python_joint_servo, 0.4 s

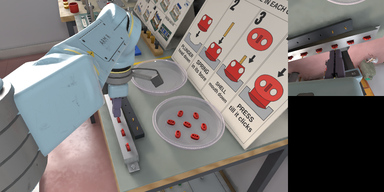R joints 38 77 82 103 139 -108 97, 550 35 57, -12 -12 -99, 1 -99 12, 1. Torso joints 497. Base. Camera 499 -358 445, 22 72 -66, 95 -31 -2
arm.servo_j([0.656, 1.337, 1.435, 1.799, 2.426, -1.881, 1.698])
arm.gripper.move(0.001)
torso.move(0.497)
base.move(0.000, 0.000, 0.000)

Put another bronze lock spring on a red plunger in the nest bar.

arm.servo_j([0.658, 1.351, 1.436, 1.804, 2.415, -1.885, 1.705])
arm.gripper.move(0.000)
